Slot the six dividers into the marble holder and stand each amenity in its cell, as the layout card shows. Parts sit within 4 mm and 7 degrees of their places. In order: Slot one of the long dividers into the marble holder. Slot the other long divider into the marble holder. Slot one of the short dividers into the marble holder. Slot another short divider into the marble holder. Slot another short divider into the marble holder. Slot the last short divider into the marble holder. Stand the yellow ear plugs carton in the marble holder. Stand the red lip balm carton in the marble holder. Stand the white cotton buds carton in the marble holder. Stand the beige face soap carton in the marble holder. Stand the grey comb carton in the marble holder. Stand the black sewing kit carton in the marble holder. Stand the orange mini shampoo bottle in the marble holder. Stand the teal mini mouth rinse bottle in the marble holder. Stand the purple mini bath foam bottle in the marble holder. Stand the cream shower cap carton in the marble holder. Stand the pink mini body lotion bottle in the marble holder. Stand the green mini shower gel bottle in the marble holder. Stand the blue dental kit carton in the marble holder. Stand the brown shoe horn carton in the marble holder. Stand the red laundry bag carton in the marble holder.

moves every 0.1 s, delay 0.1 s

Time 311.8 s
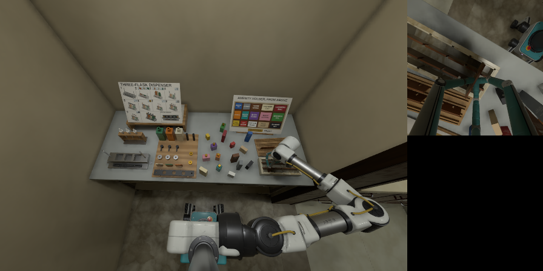C560 R610753342499600500400499505000t500493698i504505698m497505698e642654260

R500508499
R500512499
R500513499
hold
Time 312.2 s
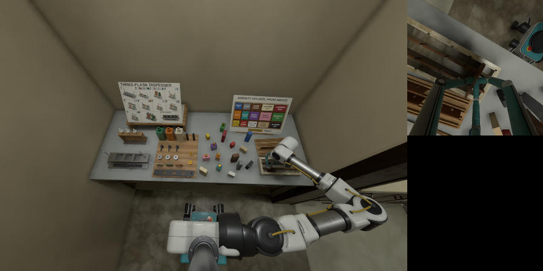C560 R610755342500600498400500505000t500493698i504505698m497505698e642655261

hold
R499501499
hold
hold
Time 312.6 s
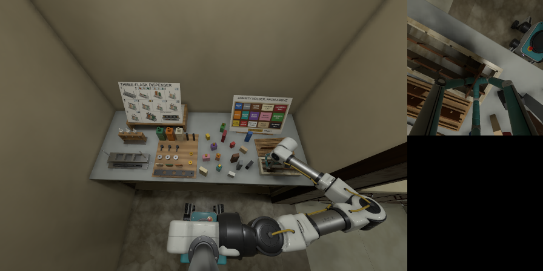C560 R610757342500600499400500506000t500493698i504505698m497505698e642655262

hold
Rt500515494i483489492m517488491
Rt500501500i500500501m500500501
Rt500499500i501500500m499500500
Rt500499500i501500500m499500500
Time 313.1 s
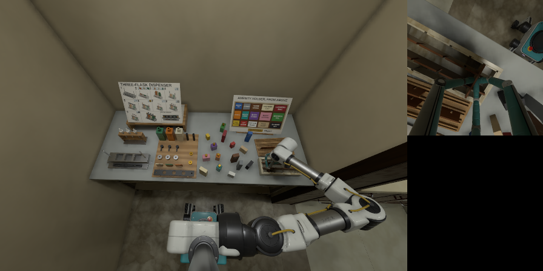C560 R610757342500600499400500506003t500492699i506506699m496506699e642655262

Rt500499499i501500499m499500499
Rt500498499i502501499m498500499
Rt500490500i508503500m490504500
Rt500490501i511504501m487504500
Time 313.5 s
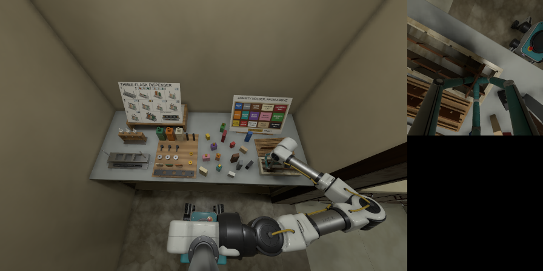C560 R610757342500600499400500505007t500489698i507507697m495507698e642655262

Rt500494501i513504502m485504501
Ri515504503m483504503
R499497499i517504504m481504504
R499495499i519504505m479504505
R499487502500501500500i522504505m477504505
R500476507500502500500i524504505m475504505e500494503
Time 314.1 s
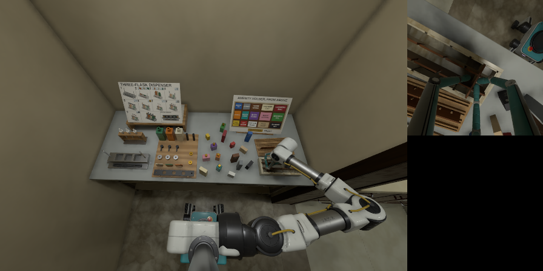C560 R610757342500600499400500505015t500480699i507508696m492509696e642655261

R503469519500513500500i526504505m473504505e498492511
R506473531500531500500i515504503m483504504e495493523
R509481541500547499500i493499499m508499499e493494530
R509488545500557499500i486497498m515497498e491495534
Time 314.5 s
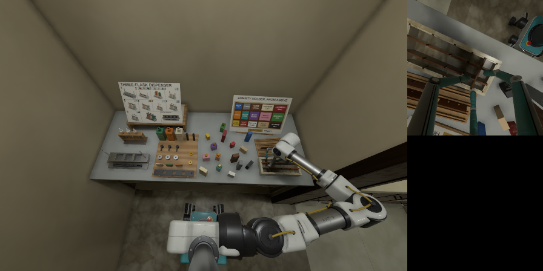C560 R611750347499600499402500519047t500480699i532513702m467513702e641653265

R509493543500560499500
R509497543501562499500i494499499m506499499
R509501543501561499500
R510506545501560499500
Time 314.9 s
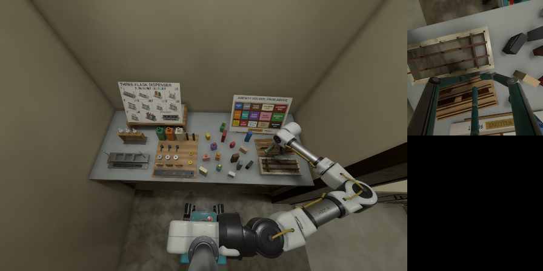C560 R615747362499600499435501576028t500480699i518510700m482510700e638652276

R509512540501550499500
R506517531501534499500
R503517518501518499500e489505521
R501510508
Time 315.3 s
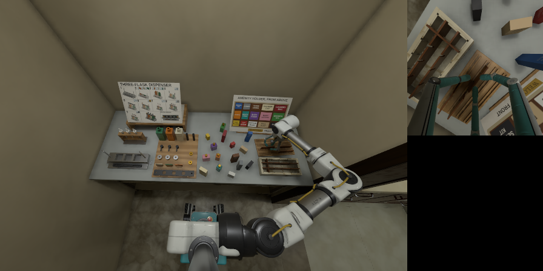C560 R618751375500600499488501599028t500480699i517510700m482510700e632654288

R500504502
hold
hold
hold
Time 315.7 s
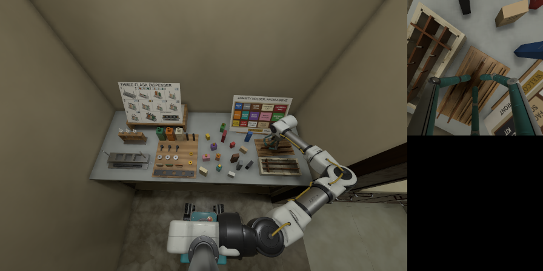C560 R619754378500600500495500600028t500480699i517510700m482510700e631654290

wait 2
R499506500t500504500i495497500m504497500
R499514501
R499516501t500504500i495497500m504497500
R499512501t500504500i495497500m504498500
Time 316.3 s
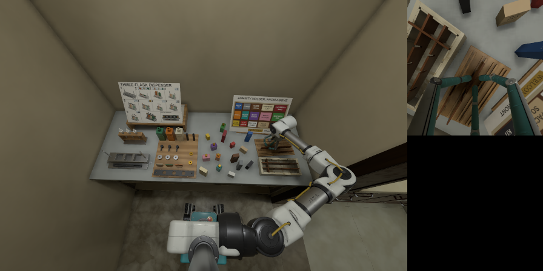C560 R619756378500600500494500600020t500484699i514508700m486508700e631655291

R499506499t500504500i495497500m504498500
R499502498t500504500i495497500m504498500
Rt500504500i495497500m504498500
R499499498t500500501i495497500m504498500
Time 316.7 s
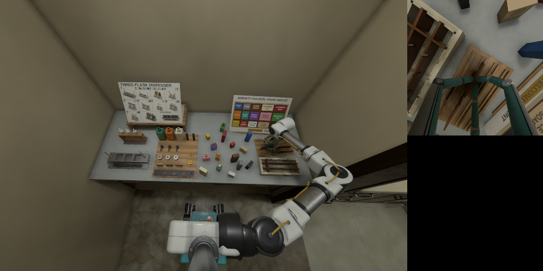C560 R619760379500600500494500600009t500488699i508505700m490505700e630657292

Rt500499500i500499499m505497500
Rm505497500
Rt500507498i493495497m506496497
Rt500518493i478487490m518489490
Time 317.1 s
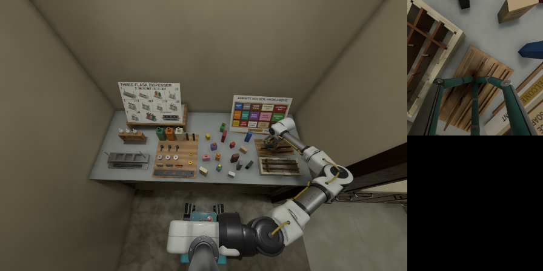C560 R619760378500600500494500600005t500487700i506504699m495503700e630657292

Rt500528488i466480481m530482481
Rt500530486i463478477m535480478
Ri464478478
hold
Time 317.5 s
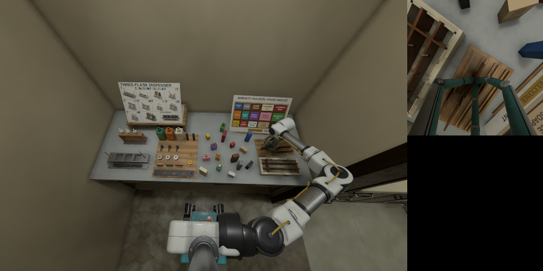C560 R619760378500600500494500600000t500491698i503503699m496503699e630657292

R499494499
R499486498
R499473494500498500500
R499457487500493500500
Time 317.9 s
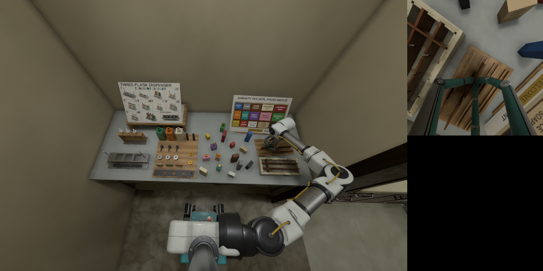C560 R619759378500600500494500600000t500491698i503503699m496503699e630656291

R498451477500481499500
R499455466500463498500
R498467458500449498500e518491459
R499479454500441498500e517494456
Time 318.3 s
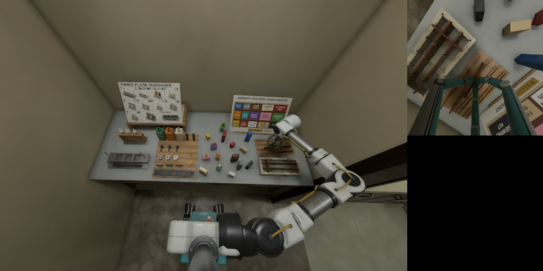C560 R619745372501600500476500597000t500491698i503503699m496503699e635652283

R499489453500438498500
R499497451500437498500
R498503451501438498500
R498508450501442498500
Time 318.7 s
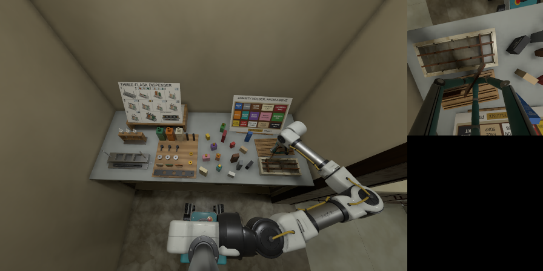C560 R619740358503600503419501559000t500492698i503503699m496503699e640651268

R499513457501454499500
R499517469500471500500
R499516482
hold
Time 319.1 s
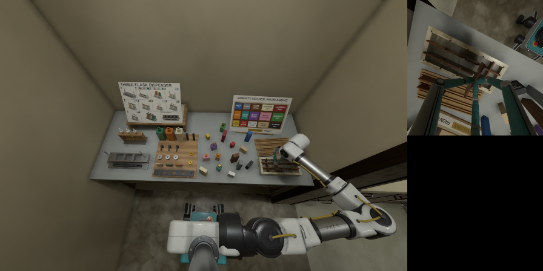C560 R619744344502600505400501507000t500492698i503503699m496503699e643653254

hold
hold
R498499499
hold
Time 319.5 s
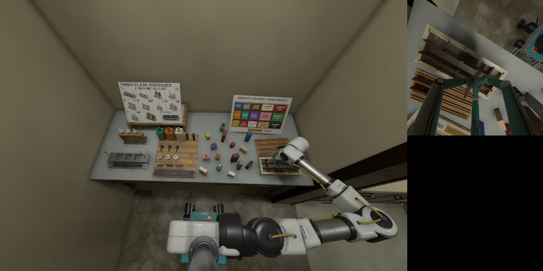C560 R619747342501600505400501503000t500492698i503503699m496503699e643654252

hold
hold
R501502499499500501500
R502505500498499503500
R501507500
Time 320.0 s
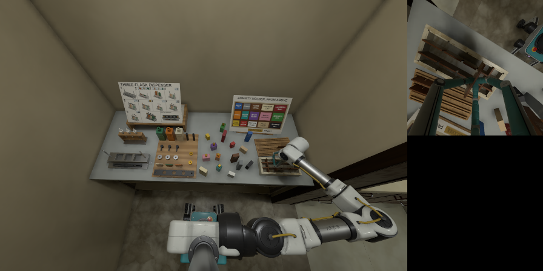C560 R619748342501600504400501503000t500492698i503503699m496503699e643654253

R500506500
R499505499500500501500
hold
R500502499
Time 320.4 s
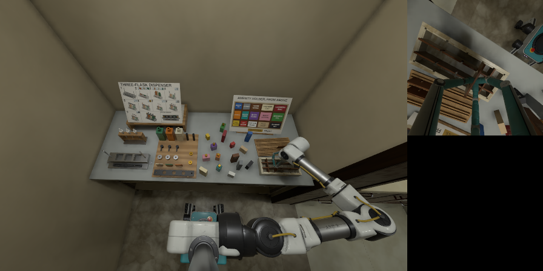C560 R619750342498600503400498502000t500492698i503503699m496503699e643654254

R500501499
R500502498
R499502497
R499501497499500500500
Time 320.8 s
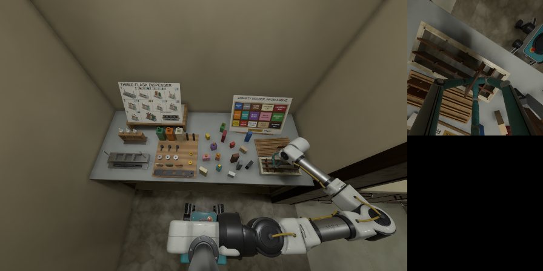C560 R619751342498600503400498502000t500492698i503503699m496503699e643654253

R498500498
R497500499
R497500500499500500500
R498500500498500500500
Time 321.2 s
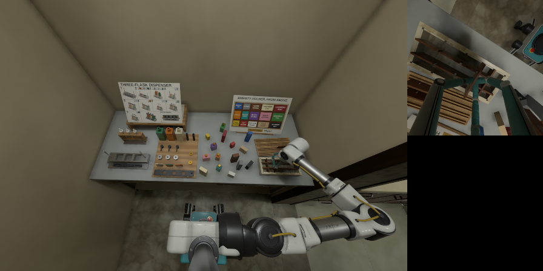C560 R619752342498600502400498503000t500492698i503503699m496503699e643654254

R500501501497500500500
R500501502
R500501502497500500500
hold
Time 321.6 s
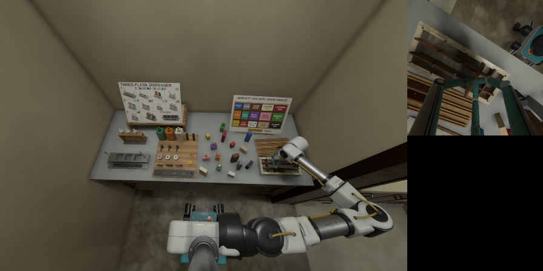C560 R619752342498600499400498503000t500492698i503503699m496503699e643654256

hold
hold
hold
R499503499
R499508499
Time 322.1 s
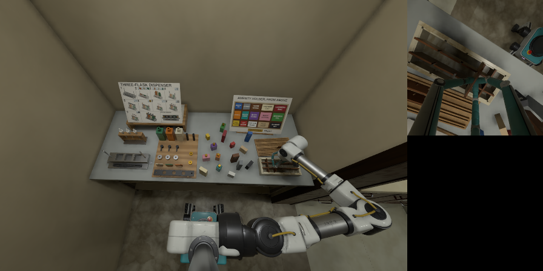C560 R619753342498600498400498503000t500492698i503503699m496503699e642654258

R499513499499500500500
R499513499
R499509499
hold
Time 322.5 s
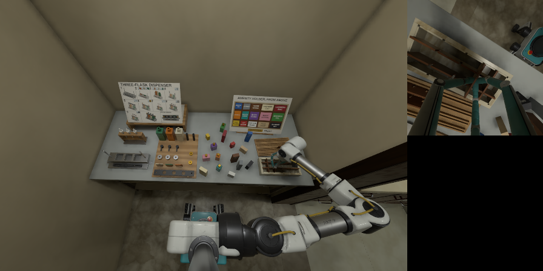C560 R619756342497600497400497503000t500492698i503503699m496503699e642655259

R499500498501500500500
hold
R499499499
hold
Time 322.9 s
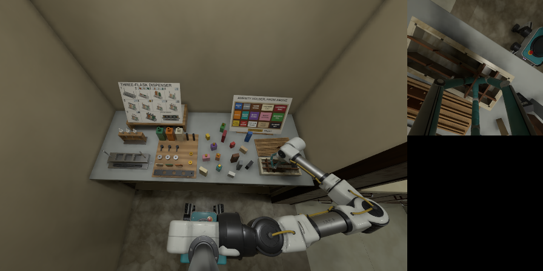C560 R619758342497600497400497502000t500492698i503503699m496503699e642655259

Rt500514495i481488491m518489491
Rt500499500i500500501m500500501
Ri501500500m499500500
Rt500499500i501500500m499500500
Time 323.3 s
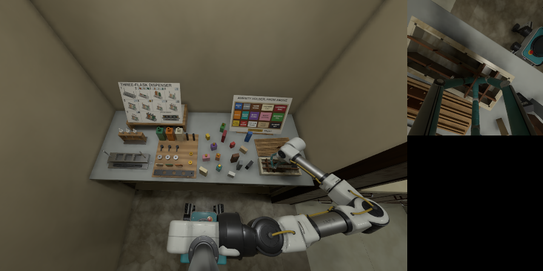C560 R619758342497600497400497503001t500490698i504504700m496504699e642655259

Rt500499499i501500499m498500499
Rt500498499i501501499m497501499
Rt500490500i510505499m488506500
Rt500490501i511505500m485507501
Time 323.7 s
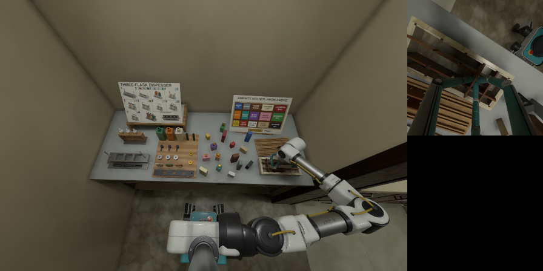C560 R619758342497600497400497503005t500488698i506505699m495505698e642655259

Rt500495501i512505501m483507502
Rt500501501i514504503m482506503
R498497499i516504504m480506504
R498495499i518505504m478507505
R501487502500501500500i520505504m476507505
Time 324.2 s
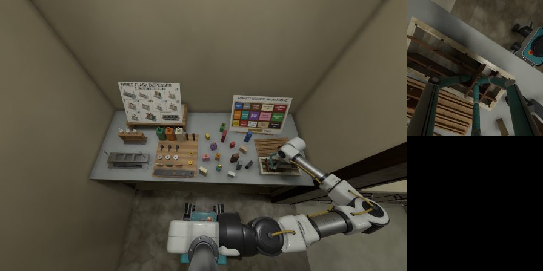C560 R619758342497600497400497503014t500480699i507508697m493508696e642655259

R505476506500502500500i523505505m474507506
R515469515500513500500i525505505m472507505
R527473525499531499500i514503502m478505504e499492514
R536481532499548498500i493499499m508497499
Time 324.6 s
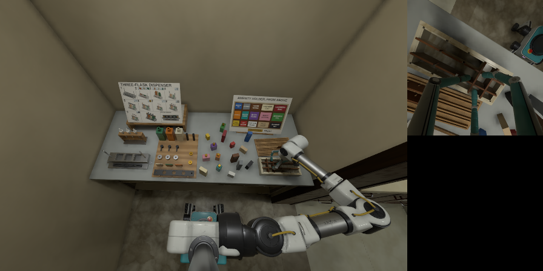C560 R621752344497600498400497507043t500481699i528512701m469514701e642654259

R539487535500558497500i487497498m516495498
R539493534500562497500i488497498m515496498
R537496533500563497500m507498499
R538501534500562497500
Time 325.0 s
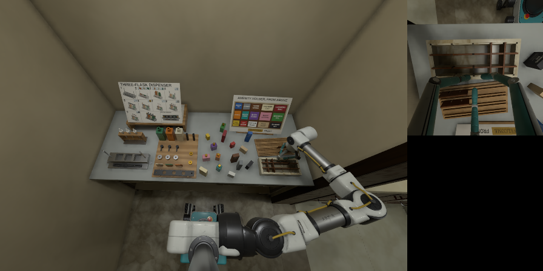C560 R634747355498600498421499562030t500481699i519511700m480511700e641652267

R539506535501561498500e487500538
R536511531501551498500e486502537
R527517524501534498500
R516517514501518498500
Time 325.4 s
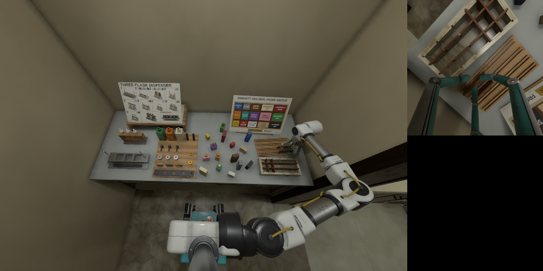C560 R647750367499600499479501598027t500481699i518510699m482510700e637653278

R507511507
hold
hold
hold
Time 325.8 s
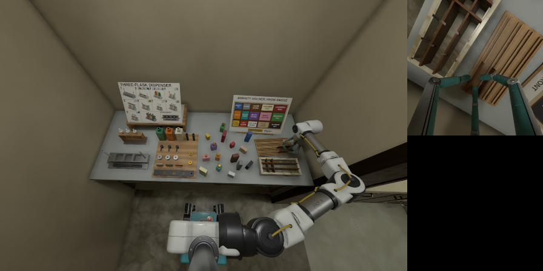C560 R651754371500600499494501600027t500481699i518510699m482510700e634654283

hold
R499498498
hold
hold
hold
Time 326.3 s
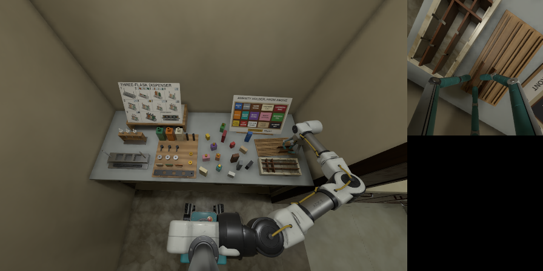C560 R652754371500600500494500600027t500481699i518510699m482510700e634654283

R498506500t500502500i498499500m503499500
R498514501500501501500t500504500i496498500m504497500
R498517500t500504500i496498500m504497500
R499513499t500504500i496498500m504497500
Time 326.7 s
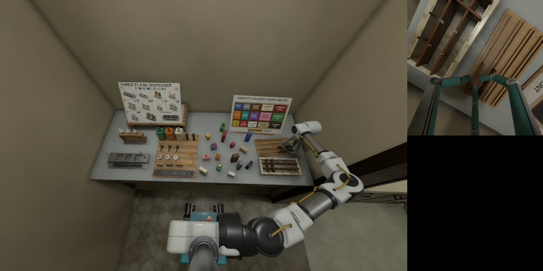C560 R651757371500600500495500600021t500484699i515509699m485508700e634655284

Rt500504500i496498500m505498500
Rt500504500i496498500m505498500
R499499498t500504500i496498500m505498500
Rt500504500i496497500m504497500
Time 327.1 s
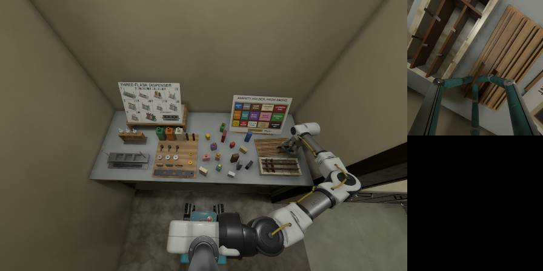C560 R651760371499600500495500600009t500489699i510506699m491506700e634656285

Rt500499500i496497500m505497500
Rt500499500i501500500m505496500
Rt500508497i494496497m507495496
Rt500519493i480488490m520488489
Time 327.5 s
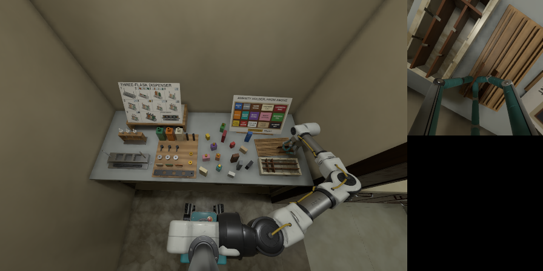C560 R651760371499600500495500600005t500488700i508505699m496504700e634656285

Rt500529487i467481481m531481480
Rt500529487i466480480m533478479
Rm533479479
hold
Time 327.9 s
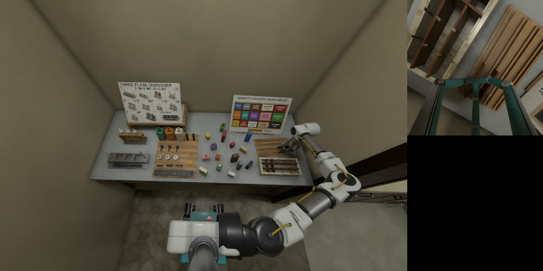C560 R651760371499600500495500600000t500492698i504504698m497504699e634656285

R499493499
R498486498
R496473495500497499500
R492458490500493499500
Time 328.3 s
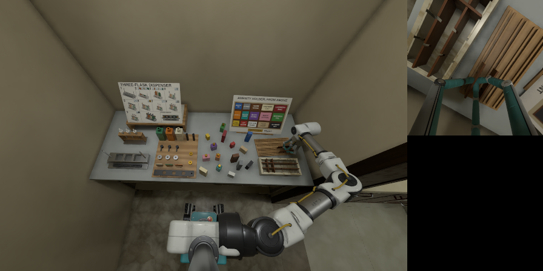C560 R651758371500600500495500600000t500492698i504504698m497504699e634656284

R487452481500481499500
R481455473500463499500
R476467466499449498500
R474479463499441498500
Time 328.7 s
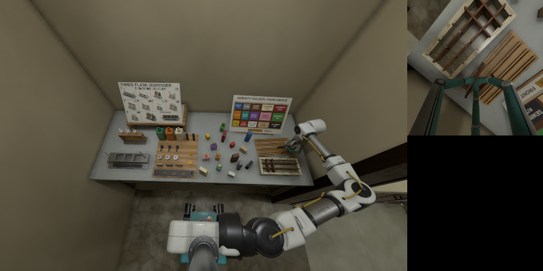C560 R647744365501600500469500595000t500492698i505504698m497504699e638652275

R473489462499438498500
R473496461500437498500
R473503460500439498500
R472508459501443498500
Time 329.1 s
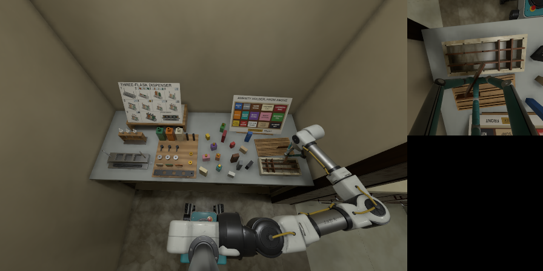C560 R639741353504600502415502552000t500492698i505504698m497504699e642652262

R476513465501454499500
R482517475501472499500
R490515486500487500500
R494510494
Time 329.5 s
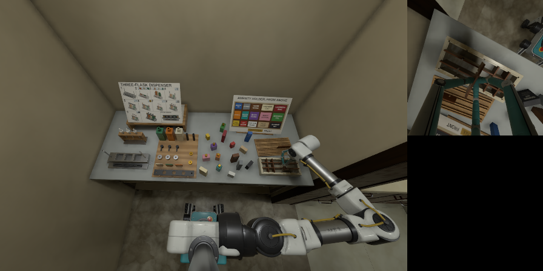C560 R632745343504600505400504506000t500492698i505504698m497504699e643653251

hold
hold
hold
hold
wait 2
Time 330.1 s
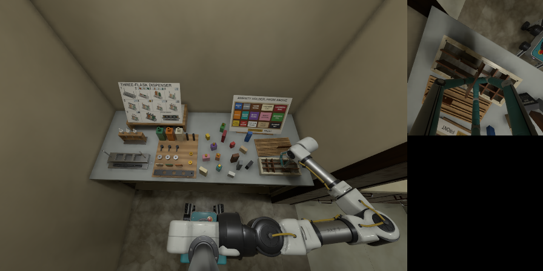C560 R631747342503600504400503504000t500492698i505504698m497504699e643654250

R501503499500501502500
R502507499500502503500
R501509499
R499507499
R499504499
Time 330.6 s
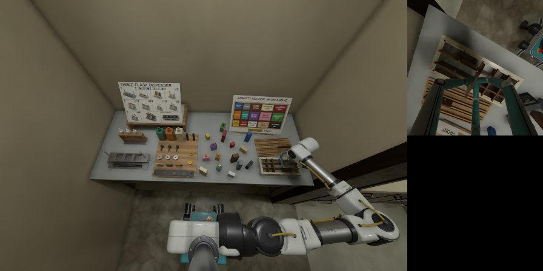C560 R632749342501600504400501506000t500492698i505504698m497504699e643654250

R500502499
R500502499
R500501499
R500501498
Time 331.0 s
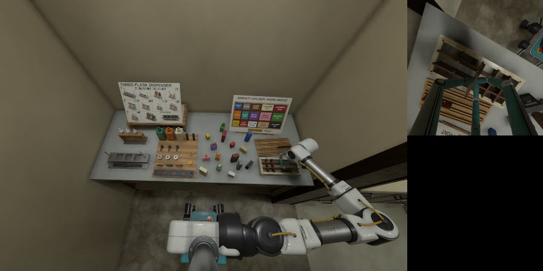C560 R632751342501600504400500506000t500492698i504504698m497504699e643654250

R499501497
R498501497
R498501498499500500500
R497501499
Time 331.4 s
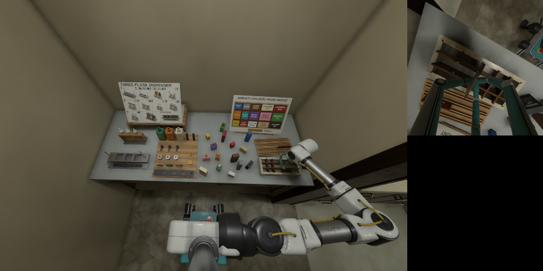C560 R632752341501600504400500506000t500492698i504504698m497504699e643654250

hold
R498500501498500500500
R499500501497500500500
R500501502497500500500
